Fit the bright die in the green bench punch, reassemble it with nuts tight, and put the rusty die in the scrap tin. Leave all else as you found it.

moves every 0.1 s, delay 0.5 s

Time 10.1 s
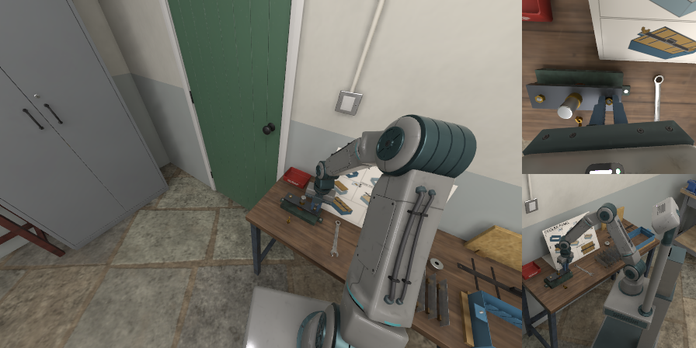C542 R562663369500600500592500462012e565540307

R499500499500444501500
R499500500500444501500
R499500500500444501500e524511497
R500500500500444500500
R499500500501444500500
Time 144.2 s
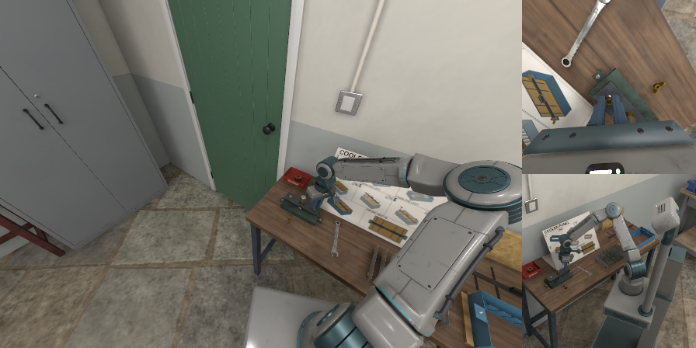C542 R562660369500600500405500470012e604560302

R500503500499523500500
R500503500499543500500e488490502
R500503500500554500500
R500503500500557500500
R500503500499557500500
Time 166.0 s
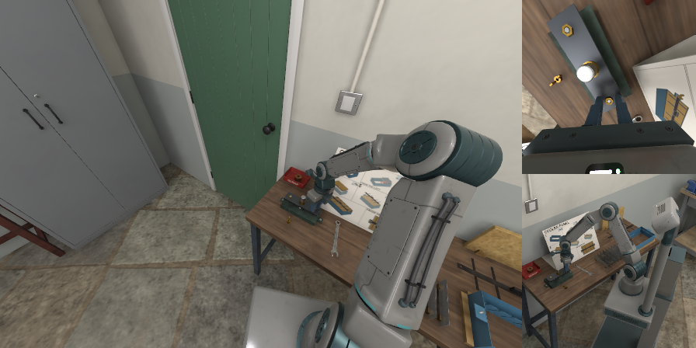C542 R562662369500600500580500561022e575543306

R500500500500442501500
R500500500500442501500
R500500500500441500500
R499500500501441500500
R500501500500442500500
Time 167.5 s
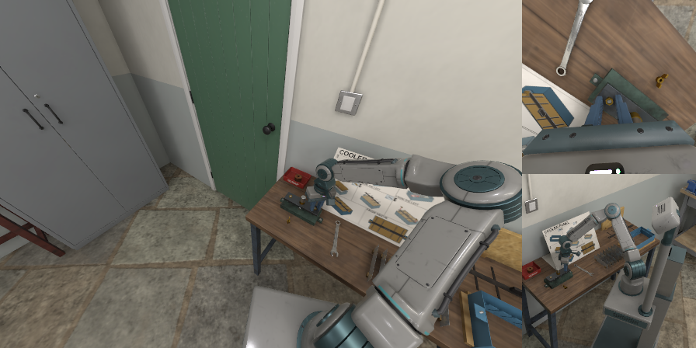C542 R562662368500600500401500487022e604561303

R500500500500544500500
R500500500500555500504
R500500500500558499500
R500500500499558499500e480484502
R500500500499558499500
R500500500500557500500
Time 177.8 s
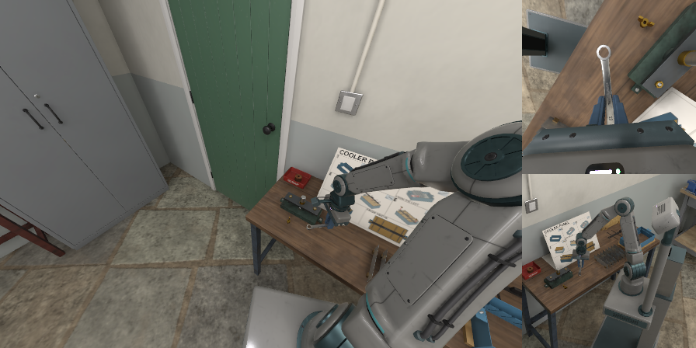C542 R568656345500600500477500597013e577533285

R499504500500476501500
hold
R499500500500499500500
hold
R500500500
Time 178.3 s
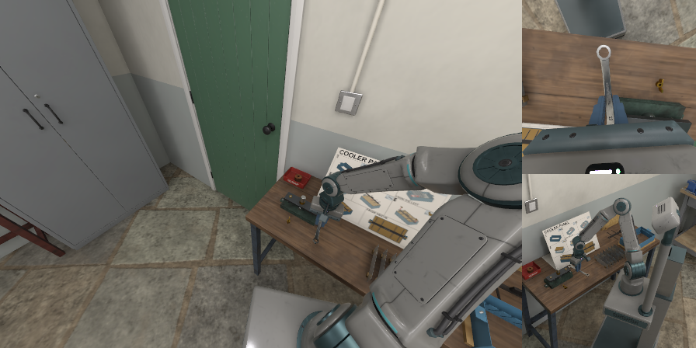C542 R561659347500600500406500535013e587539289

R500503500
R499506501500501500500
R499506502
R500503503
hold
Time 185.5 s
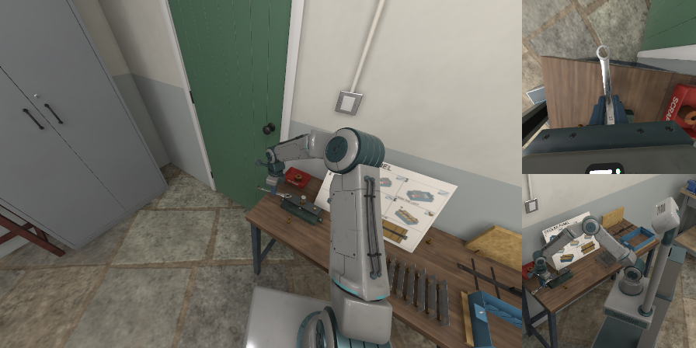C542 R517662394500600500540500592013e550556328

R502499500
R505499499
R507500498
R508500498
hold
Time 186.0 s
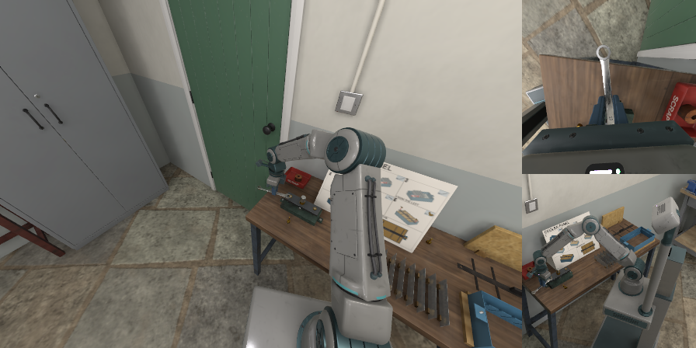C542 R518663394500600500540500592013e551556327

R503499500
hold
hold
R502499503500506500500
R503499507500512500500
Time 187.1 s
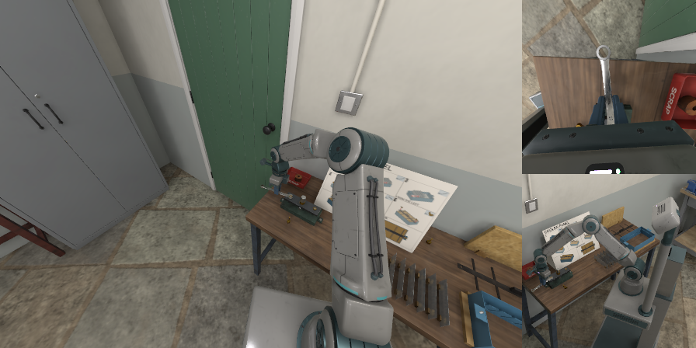C542 R521662394500600500547500588013e552556327

R521500510501533499500
R523500508501533499500
R524500505500533498500
R525500503500532498500e503499499
R525500501500529498500
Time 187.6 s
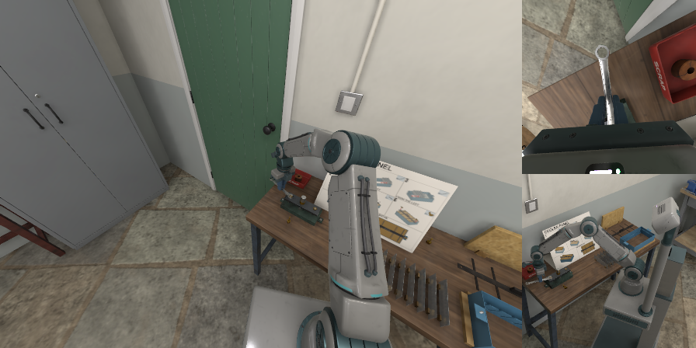C542 R528662401499600499587501550013e550558329

R524500499500526498500
R521500497500522498500
R518500497500517498500
R515500497499510498500
R512500497499505498500
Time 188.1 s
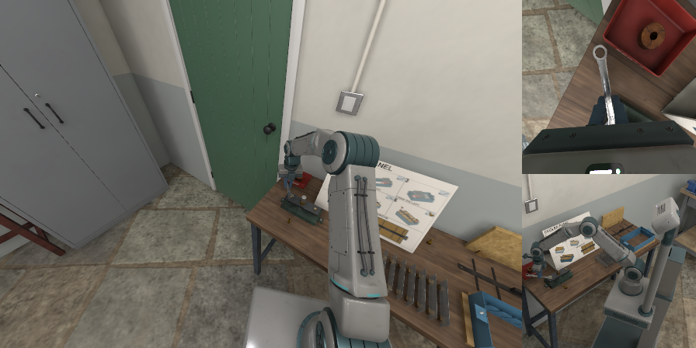C542 R536662404499600500600501499014e550559329

hold
hold
R508500498499500498500
R505500499499498498500
R502500500500496498500
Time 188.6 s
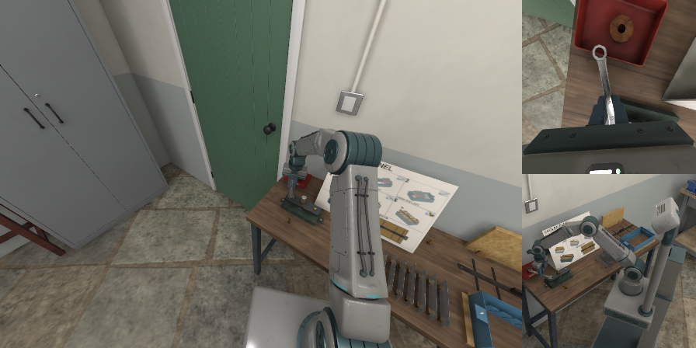C542 R541662404498600500596502474014e551558329

R500500501500496498500
R499500503
R499499506500499499500
R499498510
R498496514
R498492516502500500500
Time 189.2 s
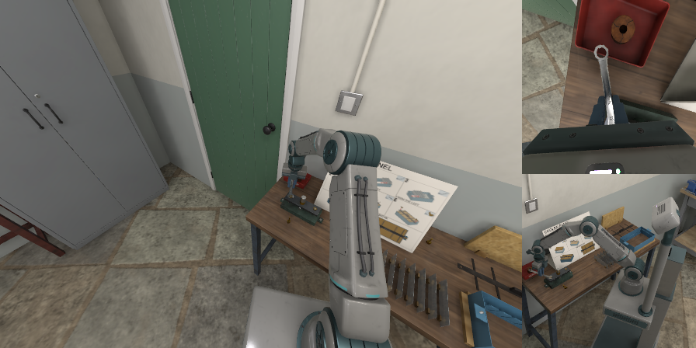C542 R540663404499600500597501477014e551558329

R497486513
R496478505503502500500
R496475488501503500500
R502474468500503500500
R511479451500504501500
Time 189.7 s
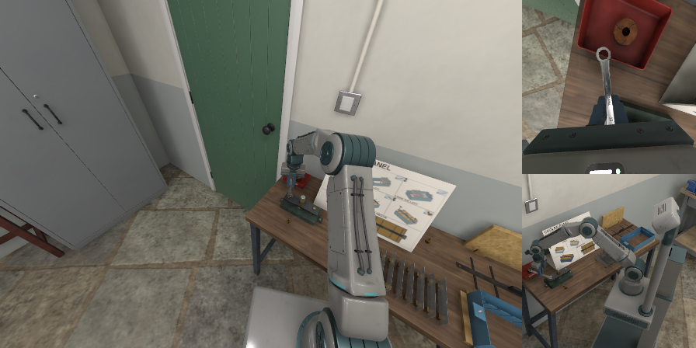C542 R539662406500600498598499481014e549560331

R522486443500504501500
R531492442499504500500
R537498446499504500500
R539501448499504500500
R541504448499504500500
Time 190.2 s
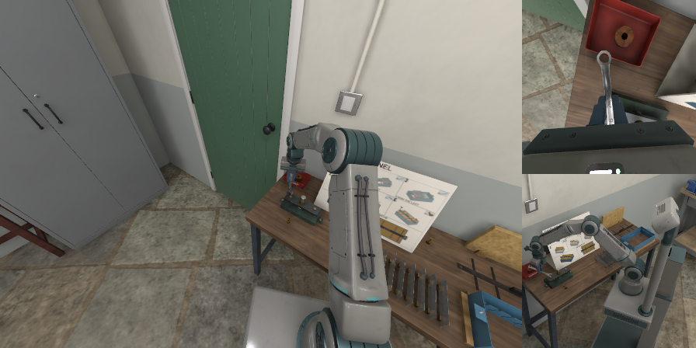C542 R539652403500600500597500477013e549553325

R541507449499504500500
R541511451500504500500
R540515452500504500500
R536523454499504500500
R531530458499504499500
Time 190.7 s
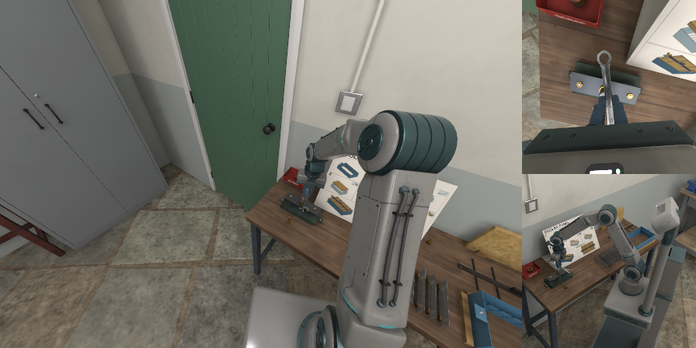C542 R554649374500600501596500470013e554536304

R522537469500504499500
R513538481500503500500
R505531492
R501522498
R500515500
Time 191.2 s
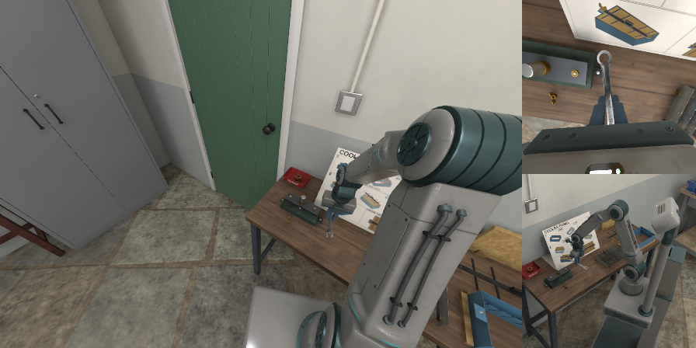C542 R574656349499600500593501464013e561531293

R500512500
R500509500
R500505500
hold
R500501500
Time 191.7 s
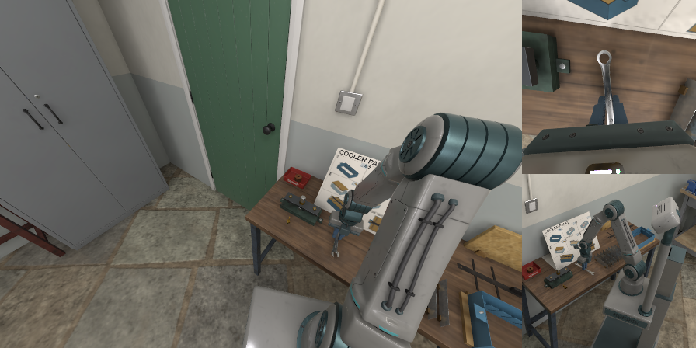C542 R580673340500600500592500460013e567536300

hold
hold
R500501500500500500521
hold
hold
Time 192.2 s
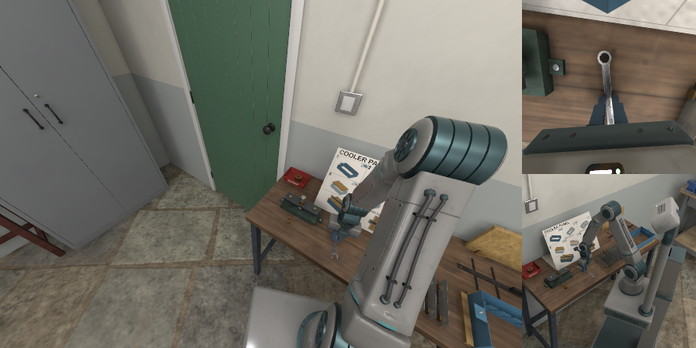C542 R581677340500600500592500460013e569539303

hold
R500495500
R500487500
R500475500
R500462500
R500453501
R500449500
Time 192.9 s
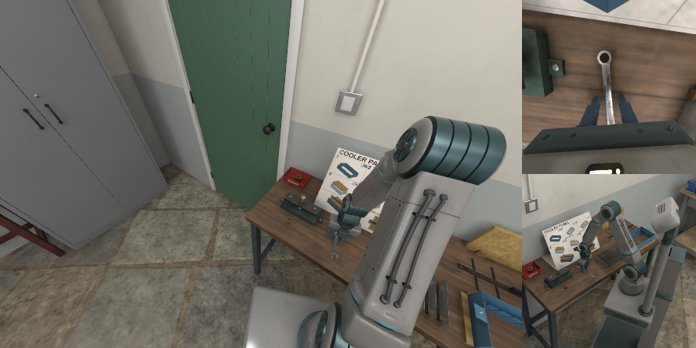C542 R581677340500600500592500460034e569539303

R500452500500500500500
R500461500
R500475500
R500489500
hold
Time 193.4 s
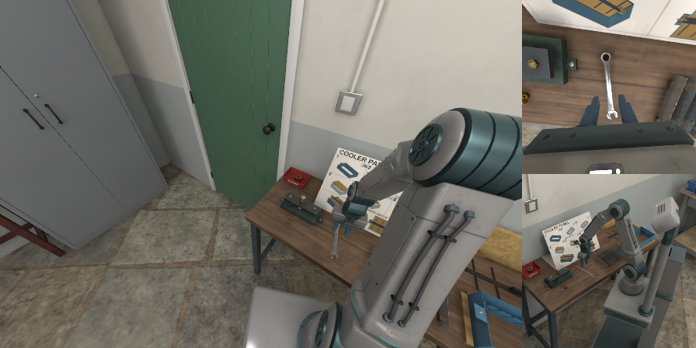C542 R581659340500600500592500460034e564531292

hold
hold
hold
hold
hold
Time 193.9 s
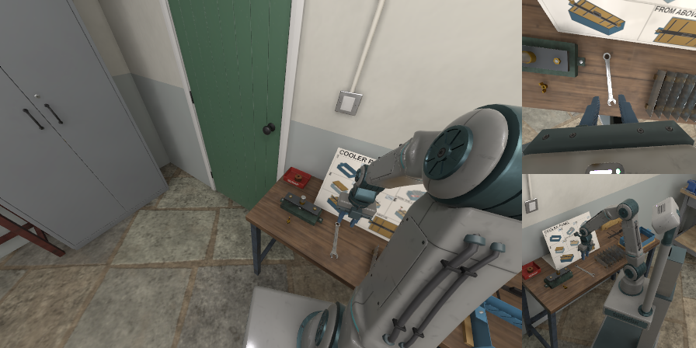C542 R580645340500600500592500460034e557526280

hold
hold
hold
hold
hold
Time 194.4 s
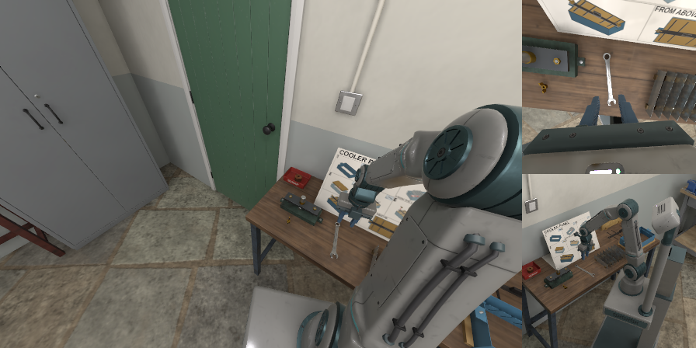C542 R580645340500600500592500460034e557526280

hold
hold
hold
hold
hold
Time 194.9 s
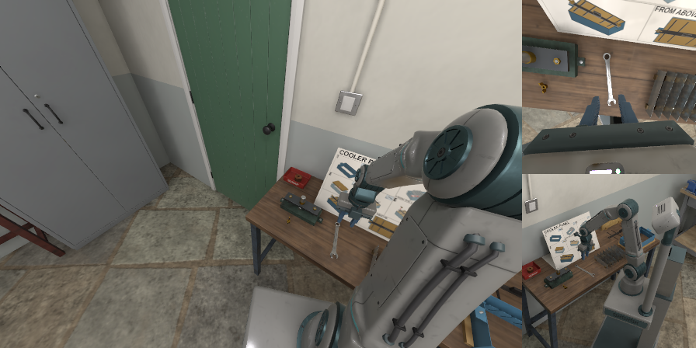C542 R580645340500600500592500460034e557526280

done
